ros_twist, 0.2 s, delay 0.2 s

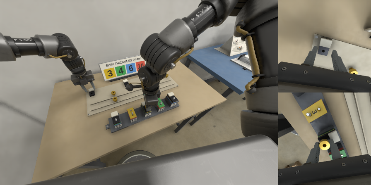R 365 -100 951, 0 0 -100, 100 -3 0, 29. L 589 239 902, 0 0 -100, 26 -96 0, 42. Base. Head -10 50. Camera 126 -13 1363, 63 -11 -77, -17 -99 0

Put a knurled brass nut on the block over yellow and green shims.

right_twist: {linear: {x: 0.003, y: -0.001, z: -0.001}, angular: {x: -0.02, y: 0.01, z: -0.64}}
right_gripper: {position: 0.000}
left_twist: {linear: {x: 0.000, y: 0.000, z: 0.000}, angular: {x: 0.00, y: 0.00, z: 0.00}}
left_gripper: {position: 0.042}
cmd_vel: {linear: {x: 0.000, y: 0.000}, angular: {z: 0.00}}
head: {pan: 0.00, tilt: 0.00}
